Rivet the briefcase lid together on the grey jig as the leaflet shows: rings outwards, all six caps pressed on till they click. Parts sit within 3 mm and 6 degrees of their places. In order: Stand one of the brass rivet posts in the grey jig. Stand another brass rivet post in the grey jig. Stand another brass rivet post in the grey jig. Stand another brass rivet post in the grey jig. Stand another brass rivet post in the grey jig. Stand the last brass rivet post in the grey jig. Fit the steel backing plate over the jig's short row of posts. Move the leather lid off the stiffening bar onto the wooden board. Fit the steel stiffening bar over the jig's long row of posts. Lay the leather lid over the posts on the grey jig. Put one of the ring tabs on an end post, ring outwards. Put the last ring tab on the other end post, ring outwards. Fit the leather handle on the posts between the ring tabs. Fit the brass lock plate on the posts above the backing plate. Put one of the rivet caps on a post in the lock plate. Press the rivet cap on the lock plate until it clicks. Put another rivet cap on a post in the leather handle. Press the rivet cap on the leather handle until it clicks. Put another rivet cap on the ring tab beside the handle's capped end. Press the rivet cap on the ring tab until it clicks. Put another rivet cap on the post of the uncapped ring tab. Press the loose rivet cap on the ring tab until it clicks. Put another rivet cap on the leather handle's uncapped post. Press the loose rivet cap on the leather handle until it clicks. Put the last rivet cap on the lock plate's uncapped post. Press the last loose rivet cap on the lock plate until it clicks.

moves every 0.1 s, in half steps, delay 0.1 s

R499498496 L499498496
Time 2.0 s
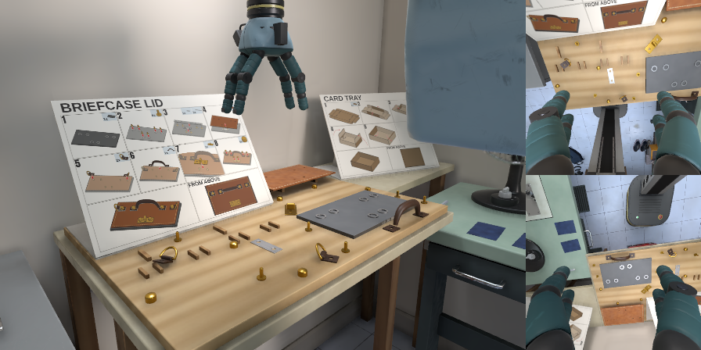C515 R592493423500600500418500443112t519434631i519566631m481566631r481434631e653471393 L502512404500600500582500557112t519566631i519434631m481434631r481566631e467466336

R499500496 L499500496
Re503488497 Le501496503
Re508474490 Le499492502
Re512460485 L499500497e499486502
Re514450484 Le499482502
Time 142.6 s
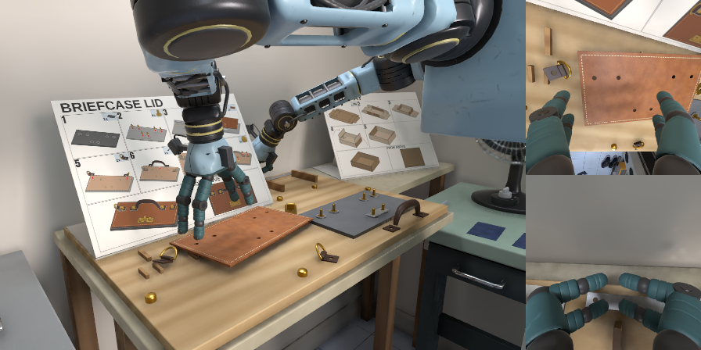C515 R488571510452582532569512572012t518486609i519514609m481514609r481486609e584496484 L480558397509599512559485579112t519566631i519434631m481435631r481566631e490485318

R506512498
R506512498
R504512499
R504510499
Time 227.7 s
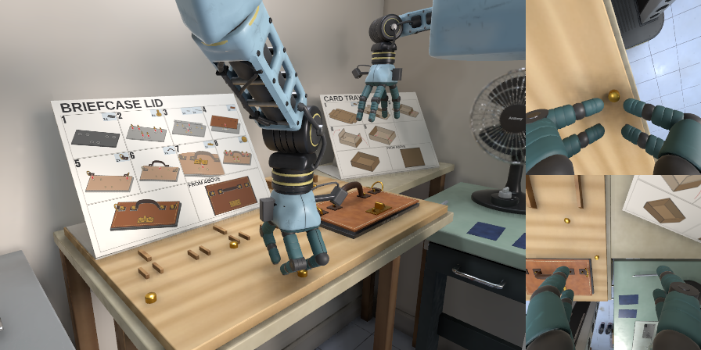C515 R580527498499600499574501567112t519434631i519566631m481566631r481434631e655454503 L511574374500600500537500407021t519518609i519482609m481482609r481518609e488468322

hold
L502508499
L503518498
L503522498
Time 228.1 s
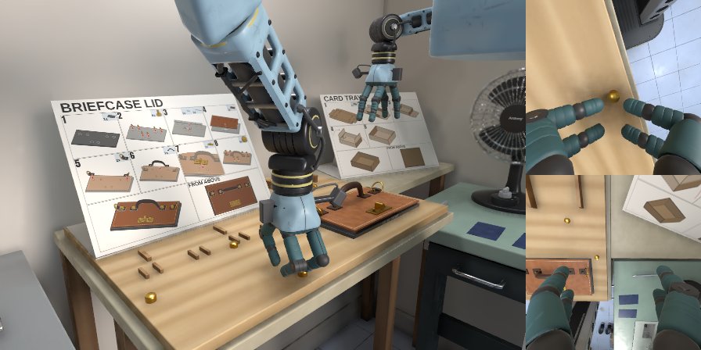C515 R580527498499600499574501567112t519434631i519566631m481566631r481434631e655454503 L511576374500600500537500407021t519518609i519482609m481482609r481518609e488468323

L502518499
L502514499
L502510499
hold
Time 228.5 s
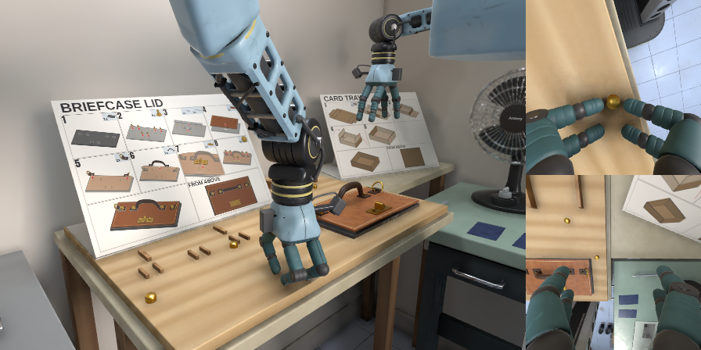C515 R580527498499600499574501567112t519434631i519566631m481566631r481434631e655454503 L511578374500600500537500407021t519518609i519482609m481482609r481518609e487470324

hold
L502502499
hold
Li500500501r500501501
Lt500496501i500505501m500505501r500496501
hold
Lt500495500i500505500r500495500
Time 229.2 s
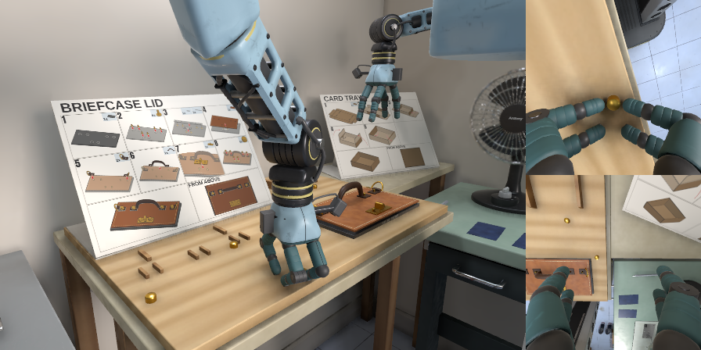C515 R580527498499600499574501567112t519434631i519566631m481566631r481434631e655454503 L511579374500600500537500407015t519516609i519485609m481485609r481515609e487470325

Lt500495500i500505500m500505500r500495500
Lt500501500i500499500m500505500r500495500
Lt500501500i500499500m500505500r500495500
Lm500505500r500495500
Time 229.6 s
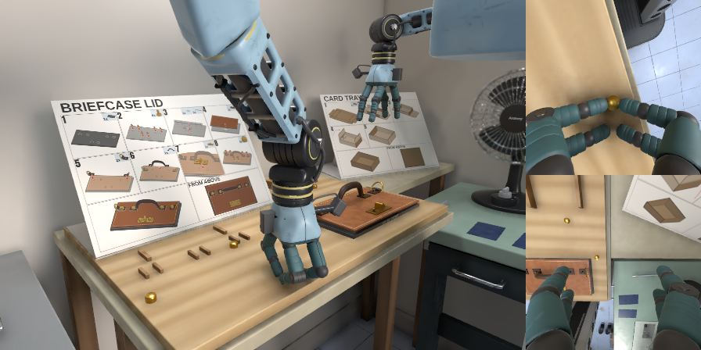C515 R580527498499600499574501567112t519434631i519566631m481566631r481434631e655454503 L511579374500600500537500407012t519514609i519486609m481490609r481511609e487470324

Lm500505500r500495500
Lm500502500r500497500
Lt500499500i500503499m500501499r500499499
Lt500497498i500505497m500503497r500497497
hold
Lt500496498i500505497m500504497r500496497
